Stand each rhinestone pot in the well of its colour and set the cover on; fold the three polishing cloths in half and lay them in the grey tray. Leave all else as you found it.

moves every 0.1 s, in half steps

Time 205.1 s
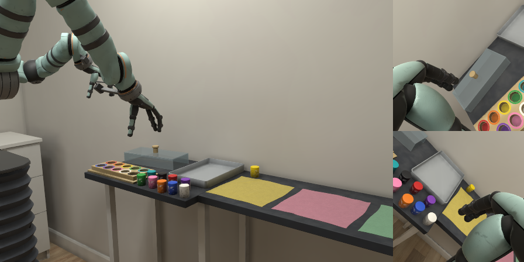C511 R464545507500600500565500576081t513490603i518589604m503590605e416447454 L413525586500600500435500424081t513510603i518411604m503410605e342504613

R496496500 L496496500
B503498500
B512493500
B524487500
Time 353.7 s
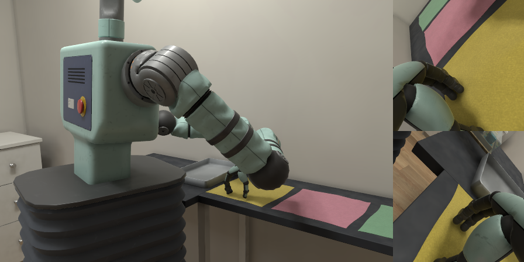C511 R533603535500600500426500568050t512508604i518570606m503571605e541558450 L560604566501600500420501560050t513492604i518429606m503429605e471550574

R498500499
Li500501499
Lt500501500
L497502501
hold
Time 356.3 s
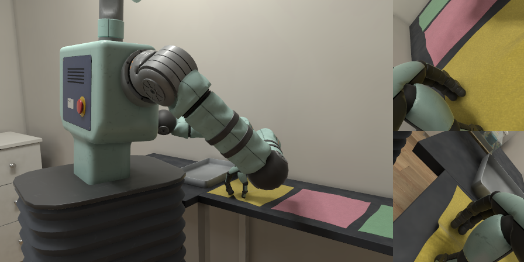C511 R533604535500600500426500567038t513513605i518562606m504564605e541558450 L560603566501600500420501560043t513489605i517436606m503431605e471550574

Rt500505500i500494500m500495500 Li500504499m500502500
Rt500505500i500499500m500495500 Lt501485497i500512497m500506499
R499502497t500505500m500495500 Lt502475494i500518495m500509498
Rt500505500m500495500 L497506501t502472492i500517495m500510498
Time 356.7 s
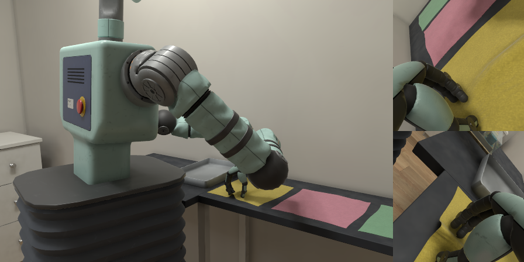C511 R533603535500600500426500567030t512517605i518563606m504557605e541558450 L560604566500600500420501560017t514472602i517450602m503435604e471550574

Rt500506500m500495500 Lt502479494i500512497m500511499
Rt500506500m500495500 L495502501i500507499m500511499
R497498501t500507500m500495500 L497496501500500500500t499514506i500491504m500497502
Rt501507500m500495500 Lt499510506i500496504
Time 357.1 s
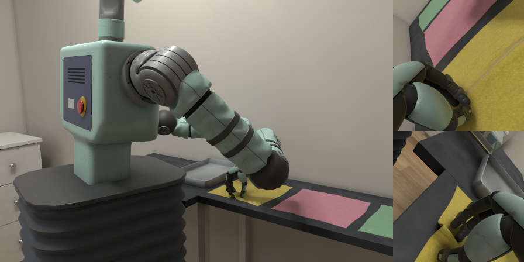C511 R533603535500600500426500567022t512521605i518562606m504551605e541558450 L560604566501600499420501561009t514467602i518451604m503440604e471550574

Rt501507500m500495500 L497498501t499507504i500498502
Rt500503499m500495500 Lt499499501i500502501
R498498499m500494500 Lt499497500i500504500
Rm500494500 Lt500497500
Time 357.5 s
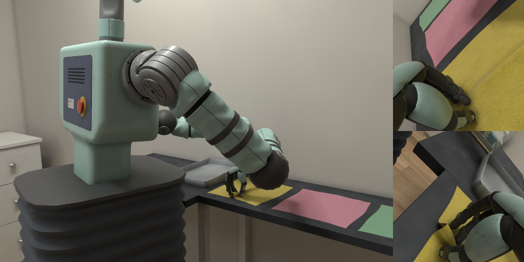C511 R533603535500600500426500567016t512524605i518562606m504545606e541558450 L560603566501600499420501560013t513469604i518452606m503435605e471550574

Rm500494500 Lt500496500i500506500
Rm500494500 Li500506500
Rt501506499i500494499m500498498 Lt500497501i500507499
Rt502516495i500487497m500496496 Lt500497500i500503499
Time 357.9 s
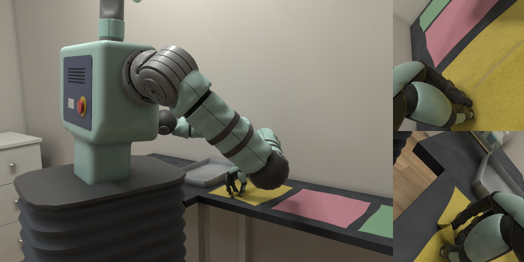C511 R533603535500600500426500567012t513525604i518560606m504540606e541558450 L560603566501600499420501560009t513466605i518455606m503435606e471550574

Rt503525490i499482495m501493495 Lt500496500
Rt502523490i499485495 Lt500494500
Rt501517492m500492496
Rm498491495 Lt501492498i499507498m500503500
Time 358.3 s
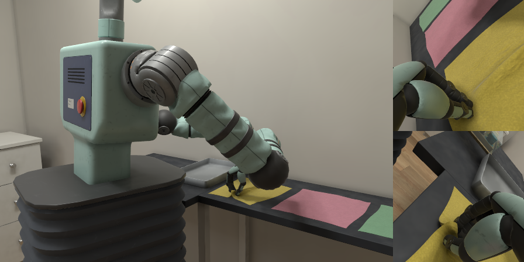C511 R533603535500600500426500567000t516536602i517548603m506541605e541558450 L560603566501600499420501560006t512464606i518457606m503434606e471550574

Rt500520490i500490496m498489494 L497500501t502481492i498515493m500508498
Rt501522489i500489496m499488494 L497498501t504470485i497522489m500512497
Ri500488495 L497496501t505466481i496524486m501512496
Rt501521488i499486494m501490494 L498490499t507473485i496520488
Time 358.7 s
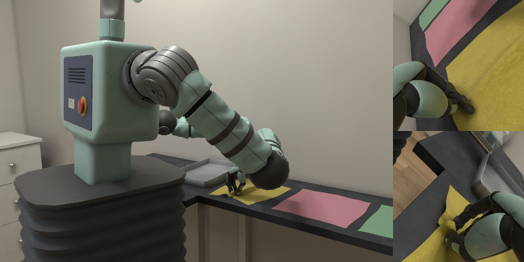C511 R533603535500600500426500567000t516538602i519549603m503536604e541558450 L560603566500600499420501561000t509450600i517466602m504444603e471550574

Rt501522488m501491495 L497488498t508479488i497516490
L497490498m500506498
hold
Ri498485494 L497494501
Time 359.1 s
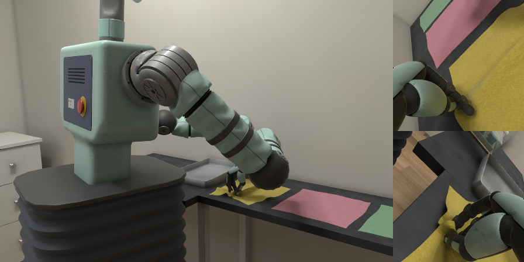C511 R533603535500600500426500567000t517538602i519549604m504536604e541558450 L560602566500600499420501561000t508449600i517467602m503443604e471550574

hold
hold
Rt500522488 L497498498
Ri496484493
hold
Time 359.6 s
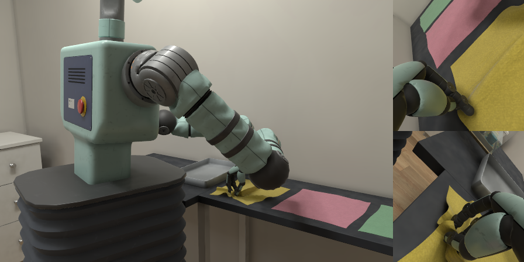C511 R533603535500600500426500567000t517539602i520550604m504534603e541558450 L560602566500600499420501560000t508449600i517467602m503443604e471550574

Rt500522487
hold
hold
L498492499t508483489i498513492m501506498
L498490499t506499499i500499500m501500500
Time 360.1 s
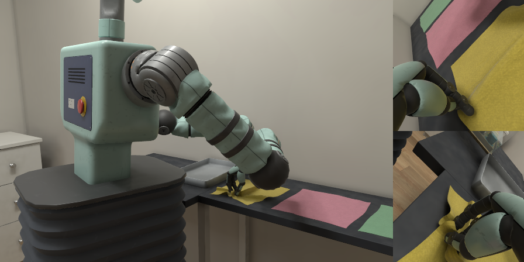C511 R533603535500600500426500567000t516539602i518550604m504534603e541558450 L560602566500600499420501561000t508449600i517467602m503443604e471550575

L497488498t504526505i502476505m500491501
L497488498t504541505i503464504m500487502
L497488498t501538504i501467502m500488501
L497488498t502525500i499481499
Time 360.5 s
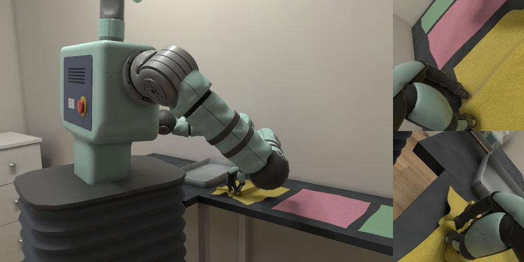C511 R533603535500600500426500567000t516539602i518550604m504534603e541558450 L560600566500600500420501561025t511475605i519441607m503434605e470550575

L497490498t502511499i498493499
L497490498
L497488498t501502500
L495490497
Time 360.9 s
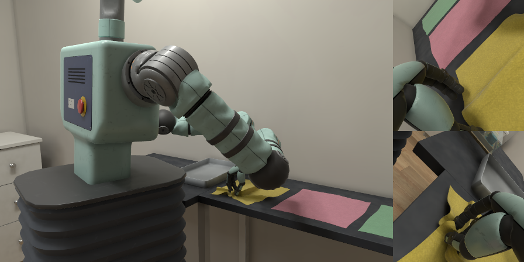C511 R533603535500600500426500567000t516539602i518550604m504534603e541558450 L560598565500600499420501560049t513491604i518430606m504429605e470550576

L494490494
L494492494
L494494494
L495494493
